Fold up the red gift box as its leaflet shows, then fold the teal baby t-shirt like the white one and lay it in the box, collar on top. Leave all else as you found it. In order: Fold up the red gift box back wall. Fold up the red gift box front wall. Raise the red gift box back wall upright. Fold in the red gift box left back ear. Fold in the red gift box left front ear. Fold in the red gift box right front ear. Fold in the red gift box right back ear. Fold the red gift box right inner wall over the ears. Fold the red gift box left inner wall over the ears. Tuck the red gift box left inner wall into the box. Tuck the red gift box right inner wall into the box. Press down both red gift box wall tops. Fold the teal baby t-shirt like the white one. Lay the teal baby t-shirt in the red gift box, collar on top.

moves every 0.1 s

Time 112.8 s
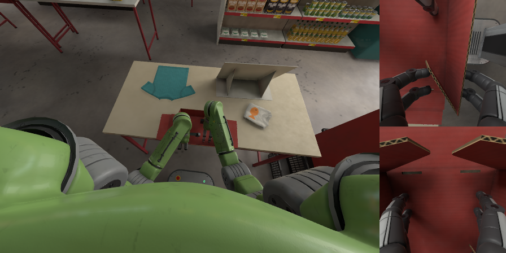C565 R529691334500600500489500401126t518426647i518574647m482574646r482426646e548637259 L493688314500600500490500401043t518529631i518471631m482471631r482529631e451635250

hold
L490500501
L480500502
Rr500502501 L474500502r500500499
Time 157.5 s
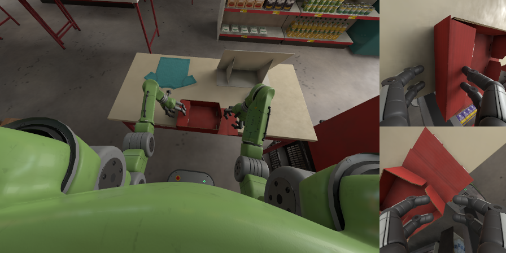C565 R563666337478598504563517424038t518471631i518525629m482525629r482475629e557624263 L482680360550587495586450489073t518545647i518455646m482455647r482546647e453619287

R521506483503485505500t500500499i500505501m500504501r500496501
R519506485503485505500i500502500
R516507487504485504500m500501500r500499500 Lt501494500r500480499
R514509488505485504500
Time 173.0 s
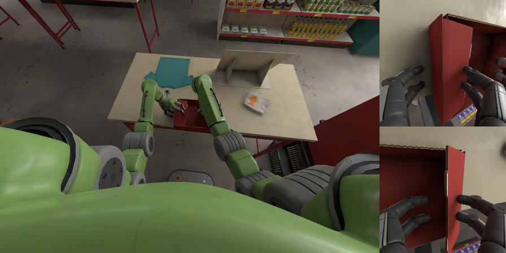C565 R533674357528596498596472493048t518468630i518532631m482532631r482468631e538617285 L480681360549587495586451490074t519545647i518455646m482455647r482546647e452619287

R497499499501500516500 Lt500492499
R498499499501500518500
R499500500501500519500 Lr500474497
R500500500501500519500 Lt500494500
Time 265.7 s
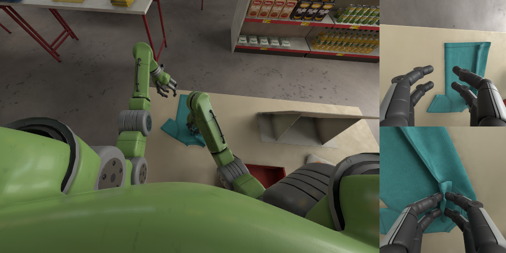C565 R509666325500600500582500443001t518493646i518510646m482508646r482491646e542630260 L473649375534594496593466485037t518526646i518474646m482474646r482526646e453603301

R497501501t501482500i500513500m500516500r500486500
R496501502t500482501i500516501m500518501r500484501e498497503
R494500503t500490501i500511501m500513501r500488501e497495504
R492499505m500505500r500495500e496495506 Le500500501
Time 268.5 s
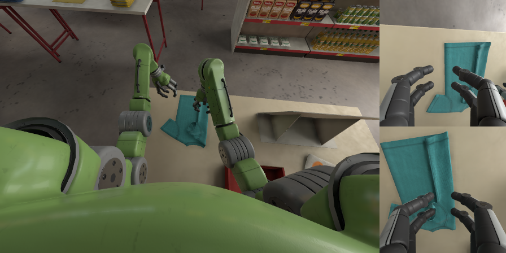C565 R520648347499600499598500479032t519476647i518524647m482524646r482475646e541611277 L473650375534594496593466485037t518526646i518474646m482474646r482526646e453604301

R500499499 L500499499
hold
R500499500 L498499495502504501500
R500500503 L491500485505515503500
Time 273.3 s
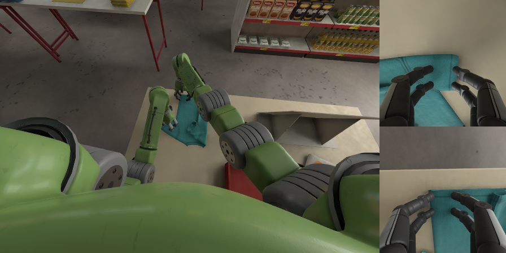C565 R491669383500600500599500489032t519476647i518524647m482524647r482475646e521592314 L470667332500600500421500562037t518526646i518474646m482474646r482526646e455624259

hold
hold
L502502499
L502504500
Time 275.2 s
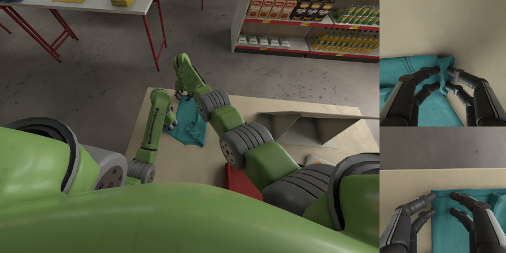C565 R492669383500600500599500489024t519480647i518521647m482521647r482478647e521592313 L471670332500600500422500562007t518512644i518490643m482490644r482510643e455625259

R504502497t500505500i500495500m500495500r500505500 L503501497t500488495i500517492m500517492r500483492
R504502497t500505500i500495500m500495500r500505500 L503501497t500490496i500514494
R505503497t500505500i500495500m500495500r500505500 L503502497m500516493r500484493
R505503498t500505500i500496500m500496500r500505500 L504502497t500490496
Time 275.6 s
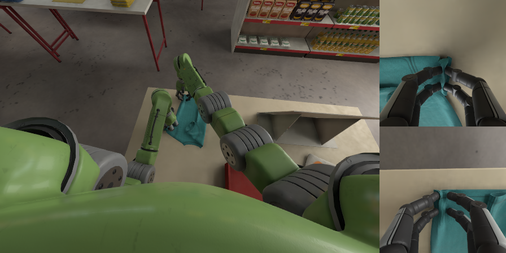C565 R493669383500600500599500489013t519486647i518515646m482515646r482484647e522594313 L472670331500600500421500562001t518510643i518493643m482492643r482508643e455625258

R505503498t500505500i500496500m500496500r500505500 L504502497t500489496
R504503498t500505500i500496500m500496500r500505500 Li500515493m500517492r500483492
R504503497t500505500i500496501m500496501r500505500
R504503497t500505500i500496501m500496501r500505500 Lr500482492
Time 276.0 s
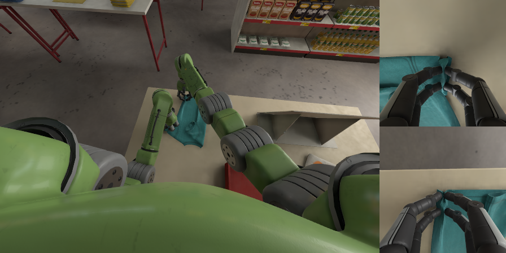C565 R494669383500600500599500489003t519492647i518511646m482510646r482489647e523595313 L473670331500600500422500562000t518509644i518493643m482493644r482509644e455625258

Rt500506499i500496500m500496500r500505500 Lt500488495i500516492
Rt500503499i500494500m500495500r500506500
R502504498t500502499i500496500m500495500r500506500 Lm500518491r500482491
Ri500498499m500494500r500505499 Li500517492
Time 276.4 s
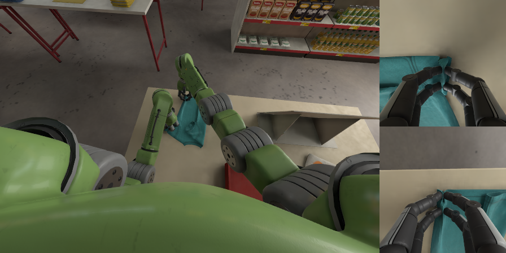C565 R494669383500600500599500489001t519492648i518509648m482508648r482491648e524595312 L473670331500600500422500562000t518509644i518493643m482492644r482508644e455625258

Rt500507497i500493497m500493497r500508496
Rt500514494i500483492m500484492r500518491
Rt500519490i500475486m500476486r500526485
Rt500521489i500473485m500474485r500528484
L501502499
R502502498500500501500 L501498499
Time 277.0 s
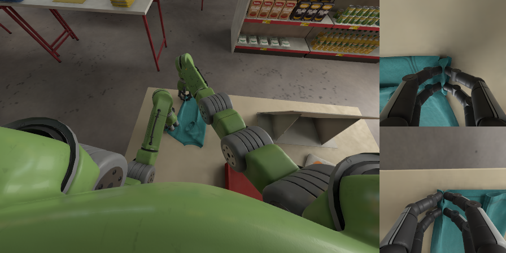C565 R495669383500600500599500489000t519493647i518509647m482507647r482491647e524595313 L473670331500600500422500562000t518509644i518493643m482492644r482508644e455625258

R502499497500500502500 L501493498500499500500
R503498497500500503500 L502490499500498500500r500481491
R503497497500500504500 L504488499500497500500t500487494m500519491
R503495498501500505500 L506489498500495500500
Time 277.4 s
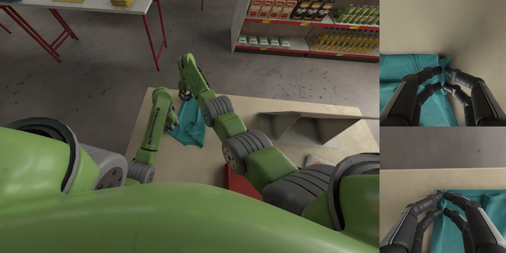C565 R495669382496600500599504489000t519493647i518509647m482507647r482491647e525598310 L473667330500600500420500560000t518509644i518493644m482492644r482508644e455623258

R503495498501500505500 L507489497500493500500
R504495498501500504500 L509489498500491500500i500518491
R504495498500500504500 L510490498500490500500m500519490
R505495498500501505500 L511490497500489500500
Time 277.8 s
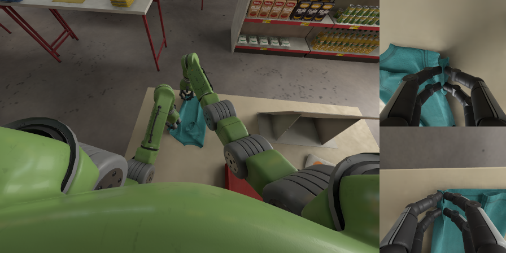C565 R496667382490599501599510489000t519493647i518509647m482507647r482491647e528601309 L477663330500600500413500550000t518509645i518493644m482492644r482508644e455620259

R505495499500501505500 L513490497500487500500
R506496498501501505500 L515491497500485500500
R506495498501500505500 L516492497500483500500
R507497497500500505500 L516493496500483500500
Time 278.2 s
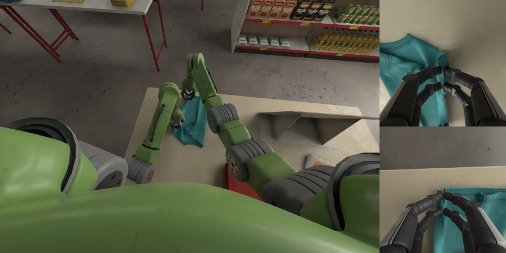C565 R498665382483598502598517488000t519493647i518509647m482507647r482491647e532604307 L482659329500600500405500531000t518509645i518493644m482492644r482508644e456616259

R507496498500501506500 L517493496500482500500
R506498498500501506500 L517495497500482500500
R506498498501501505500 L518496497500481499500e504497505
R507499498501501505500e504504498 L517498497500482499500e504502505
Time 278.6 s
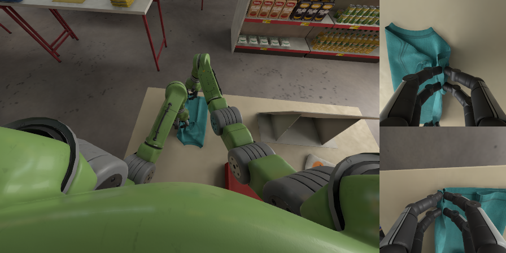C565 R500664382475597503596525487000t519493647i518509647m482507647r482491647e535607305 L489657328500600500400500506000t518509645i518493644m482492644r482508644e457613260

R506499498500500505500e508503496 L516500496500483500500
R506499498500500505500 L515500497500484500500
R505500498500501505500 L514502497500485500500
R505501499501501505500e504502499 L512503497501487500500e503503503
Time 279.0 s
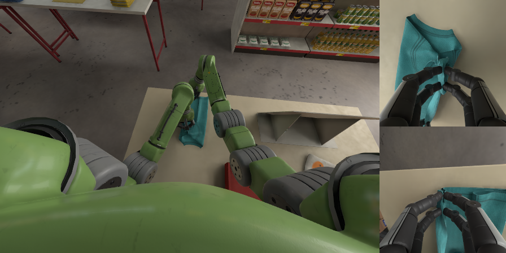C565 R502664381469595503594531486000t519493647i518509647m482507647r482491647e538609304 L495658327500600499402500483000t518509645i518493644m482492644r482508644e459613262

R505502499501500505500e507504497 L511504497501489500500
R504502498501500505500e506508498 L509505498500490499500e502502502
R503502498500500505500e504506499 L508506498500492499500e502501502
R502503499500500504500 L506507498500494500500
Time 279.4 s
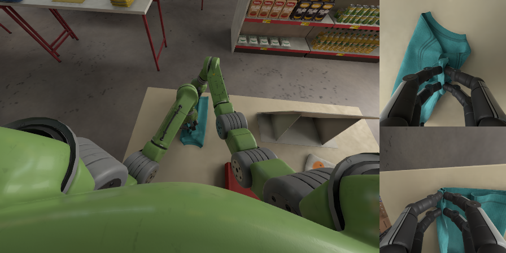C565 R503665381462593504592538486000t519493647i518509647m482507647r482491647e541611303 L499659327500600500405500469000t518509645i518493644m482492644r482508644e459613262

R502502499500501504500 L504507498500496500500
R501502499501501503500 L503507499500497500500
L502506499
R501500498 L500504499500499500500
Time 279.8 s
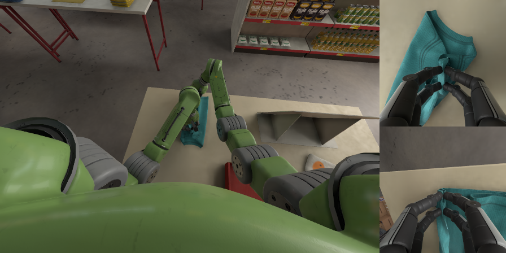C565 R504666381459591505590542486000t519493647i518509647m482507647r482491647e542616302 L500662326500600500407500464000t518509645i518493644m482492644r482508644e460615263

R501499498 L500502499
L500500499
hold
hold
hold
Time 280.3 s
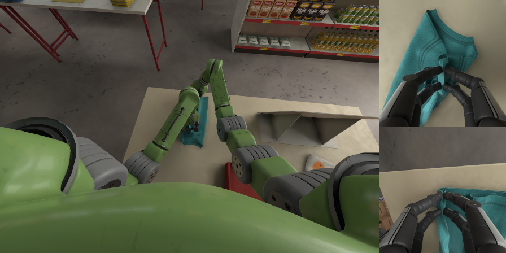C565 R504666381459591505590542486000t519493647i518509647m482507647r482491647e542616302 L500663326500600500407500464000t518509645i518493644m482492644r482508644e460615263

R501498499500500498500t500518491i500476487m500477487r500525487
R502497499499500497500t500506495i500489493m500491493r500511493
R503496499499500496500t500491498i500507498m500509498r500494498
R504496499500500495500t500484499i500514500m500516500r500486499
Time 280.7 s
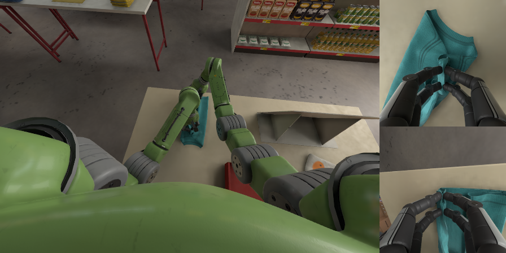C565 R505665381463593504592537485005t519489645i518510645m482510645r482490645e541615303 L500663326500600500407500464000t518509645i518493644m482492644r482508644e460615263

R504497498500499494500t500483500i500517501m500517501r500483500
R505498498499500494500t500491501i500511501m500511501r500488501
R506498498499500493500i500504501r500496501
R507498498499500493500m500501500
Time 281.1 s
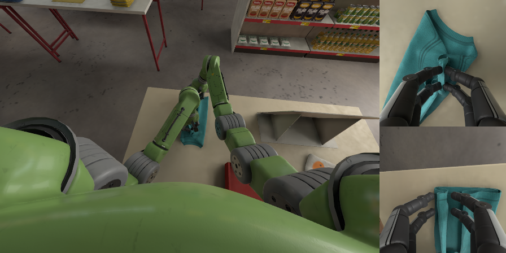C565 R507664381471596503595529485031t519476647i518524647m482524646r482476647e540614303 L500663326500600500407500464000t518509645i518493644m482492644r482508644e460615263

R507499498499500493500t500501500i500499500
R508499498499500492500m500499500
R509499498499500492500
R510498498499500493500
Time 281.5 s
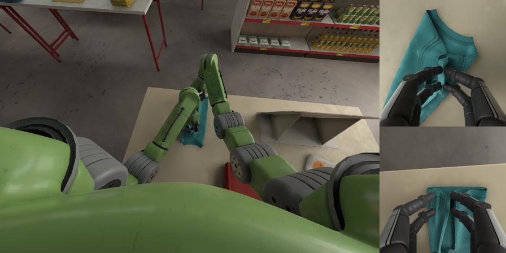C565 R511664380481598502597519485030t519477647i518523647m482523646r482477647e539612304 L500663326500600500407500464000t518509645i518493644m482492644r482508644e460615263

R511498498500500494500
R511498498500500495500
R511498497500500496500
R512497497499500497500
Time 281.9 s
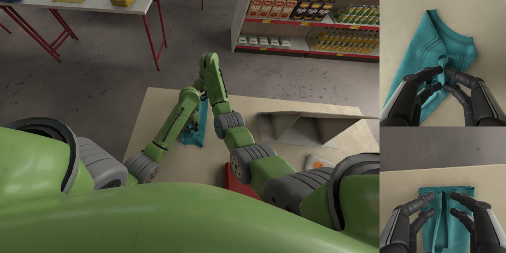C565 R516664380488599501598512485030t519477647i518523647m482523646r482477647e539612304 L500663326500600500407500464000t518509645i518493644m482492644r482508644e460615263

R512496496
R514493496500500498500
R521487492500503498500
R529480488499507499500
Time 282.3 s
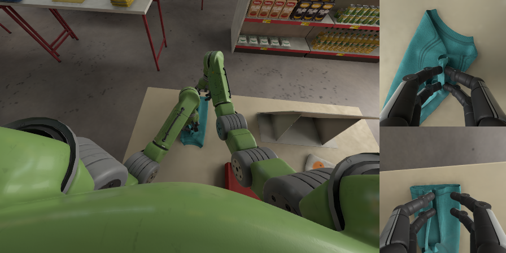C565 R523660377490600501598510482030t519477647i518523647m482523646r482477647e541613302 L500663326500600500407500464000t518509645i518493644m482492644r482508644e460615262

R533478484499510499500
R533479484499511499500
R531482483498511499500
R530485483498512499500
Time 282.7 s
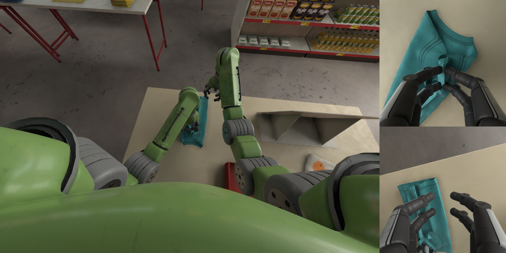C565 R536652371491600502594509467030t519477647i518523647m482523646r482477647e547614298 L500663326500600500407500464000t518509645i518493644m482492644r482508644e460615263

R528488482498512499500
R528490481498513498500e511505490 Le500499501
R527491480498514498500e510501488 Le500500501
R526492480498515498500
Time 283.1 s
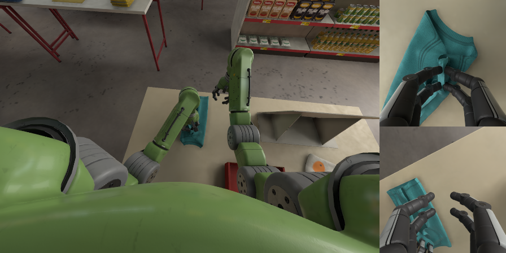C565 R547648364493600502586507450030t519477647i518523647m482523646r482477647e551615292 L500663326500600500407500464000t518509645i518493644m482492644r482508644e460615263

R525492479498515498500
R525495477498515498500
R523495477498516498500
R521497478498516498500
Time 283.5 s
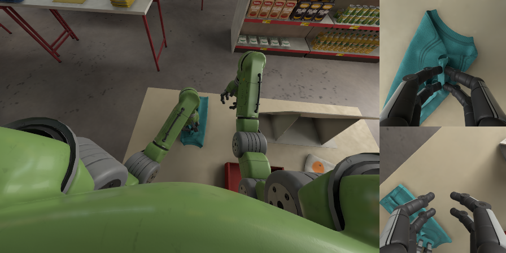C565 R557647355496600501573503432030t519477647i518523647m482523646r482477647e554613284 L500663327500600500407500464000t518509645i518493644m482492644r482508644e460616263

R513498486499510499500
R505499494
hold
hold
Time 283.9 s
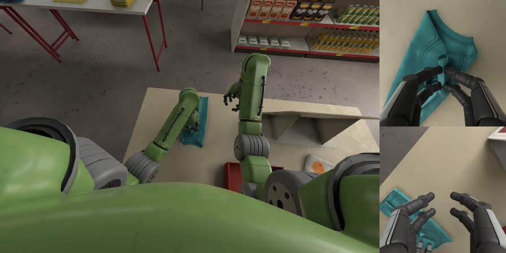C565 R560647353496600500569503428030t519477647i518523647m482523646r482477647e555612281 L500664327500600500407500464000t518509645i518493644m482492644r482508644e460616263

hold
hold
hold
L501500499498500506500
L502500500496500513500
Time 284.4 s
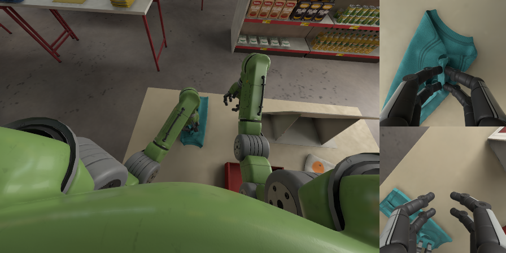C565 R560647353497600500569503428030t519477647i518523647m482523646r482477647e555612281 L500664327497600499407497464000t518509645i518493644m482492644r482508644e461615264

L504499501494500516500r500480490
L504499501494500516500
L503500501494500516500
L503500500494500516500
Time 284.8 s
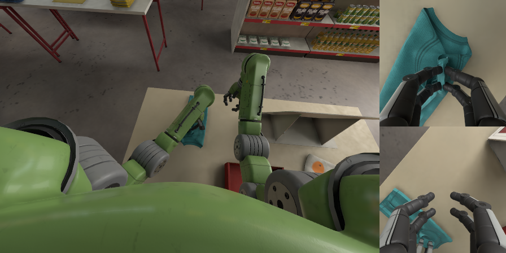C565 R560647353497600500569503428030t519477647i518523647m482523646r482477647e555612281 L501664327475596490410473465000t518509645i518493644m482492644r482508645e469608272

L503500500494500515500
L502500500495500515500
L502500500495500515500
L502500500495500515500
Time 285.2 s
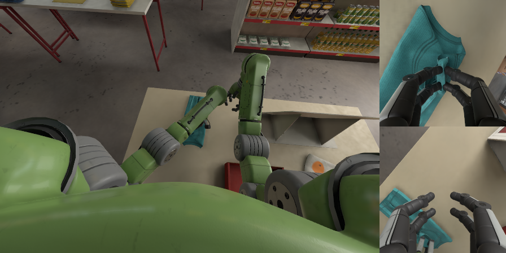C565 R560647353497600500569503428030t519477647i518523647m482523646r482477647e555612281 L502664327455587483419451468000t518509645i518493644m482492644r482508645e479601281

L502500499496500509500
hold
L499499498500500500500
L498499499
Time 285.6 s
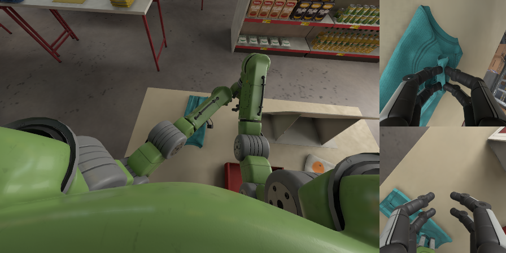C565 R560647353496600500569503428030t519477647i518523647m482523646r482477647e555612281 L502664327447583479423444470000t518509645i518493644m482492644r482508645e483598284

Lr500481490
L501499500t500493497i500510495m500511494r500488494
L503498500t500505500i500496500m500496499r500503499
L503498500t500513502i500486503m500486502r500514502
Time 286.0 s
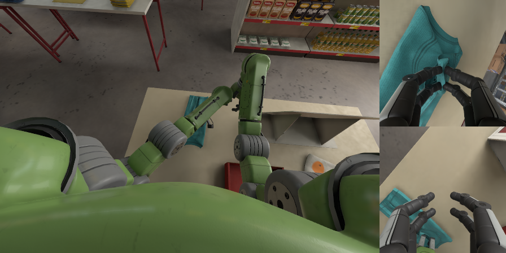C565 R560647353496600500569503428030t519477647i518523647m482523646r482477647e555612281 L503663327447583480423444470001t518510645i518492644m482492644r482508644e483598285

L503497501t501514502i500483503m500484503r500516502
L503497501i500487503
L503497500i500494501m500494501r500505501
L503498500t500501500m500499500
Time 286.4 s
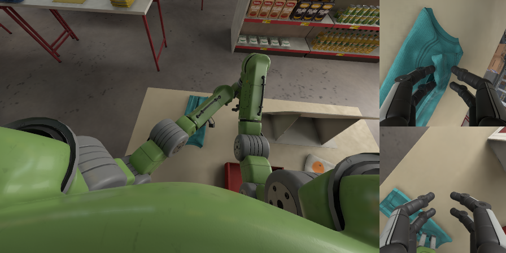C565 R560647353496600500569503428030t519477647i518523647m482523646r482477647e555612281 L504662328447583480423444470030t519523647i518477647m482477647r482523646e484597285

L503498501501500499500
L502499501502500495500
L502500500503500491500
L502500500504500489500
